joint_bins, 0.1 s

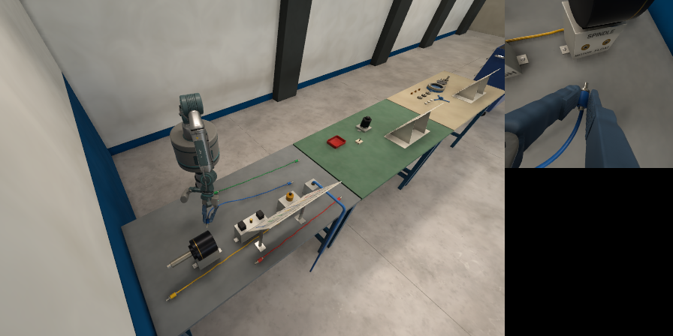R joints 11 47 99 -65 16 -98, 687 -187 99, 39 -33 -86, -54 -84 8, 15. Torso joints 281. Base. Camera 1373 -310 1196, -60 36 -72, 50 87 2

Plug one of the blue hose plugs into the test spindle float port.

141 129 128 137 104 105 0 128 128 128 128
